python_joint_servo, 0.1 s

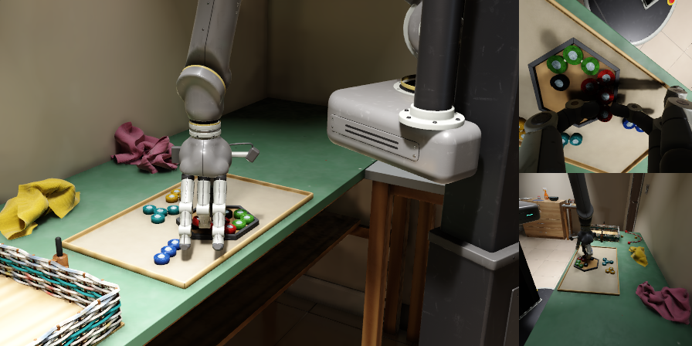R joints -35 44 2 124 -4 15 -109, 386 260 37, -2 2 -100, -80 60 3, 16, tips 0 -22 158, 30 110 169, 0 17 160, -30 108 170. Torso joints 831. Camera -651 875 589, 76 -54 -35, -58 -81 0
arm.servo_j([-0.617, 0.762, 0.041, 2.165, -0.071, 0.257, -1.910])
arm.gripper.move(0.016)
arm.move_thumb(0.000, -0.022, 0.158)
arm.move_index(0.030, 0.110, 0.169)
arm.move_middle(0.000, 0.017, 0.160)
arm.move_ring(-0.030, 0.108, 0.170)
torso.move(0.831)

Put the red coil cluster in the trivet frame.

arm.servo_j([-0.617, 0.778, 0.041, 2.159, -0.070, 0.244, -1.906])
arm.gripper.move(0.001)
arm.move_thumb(0.000, -0.020, 0.157)
arm.move_index(0.030, 0.115, 0.165)
arm.move_middle(0.000, 0.014, 0.159)
